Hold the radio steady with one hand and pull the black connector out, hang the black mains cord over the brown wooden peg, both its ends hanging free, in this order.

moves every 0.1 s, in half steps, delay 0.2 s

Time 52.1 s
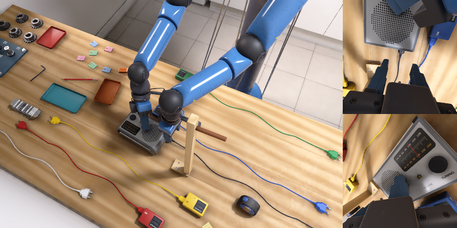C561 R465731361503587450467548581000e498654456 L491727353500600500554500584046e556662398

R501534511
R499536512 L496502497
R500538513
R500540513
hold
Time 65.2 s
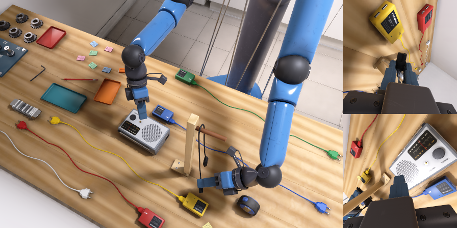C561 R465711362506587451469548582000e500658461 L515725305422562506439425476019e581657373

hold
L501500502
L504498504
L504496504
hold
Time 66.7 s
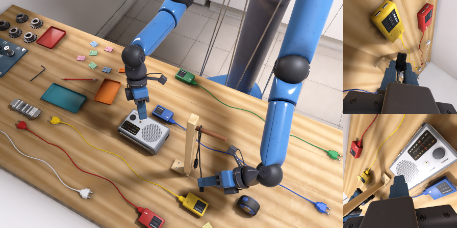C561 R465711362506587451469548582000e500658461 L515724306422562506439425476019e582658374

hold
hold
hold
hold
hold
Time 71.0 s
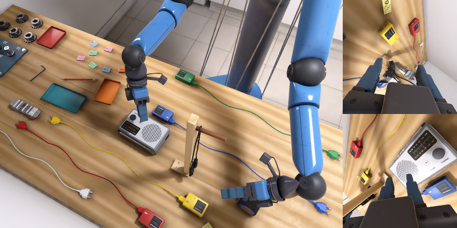C561 R465711362506587451469548582035e500658461 L535709294422562506439425476070e590654368

hold
R500500500
hold
hold
hold
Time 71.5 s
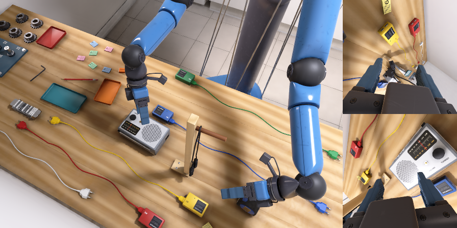C561 R465711362506587451469548582071e500658461 L535709294422562506439425476070e590654368

hold
hold
hold
hold
hold
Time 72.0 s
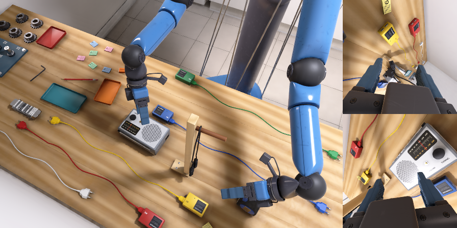C561 R465711362506587451469548582071e500658461 L535709294422562506439425476070e590654368

done
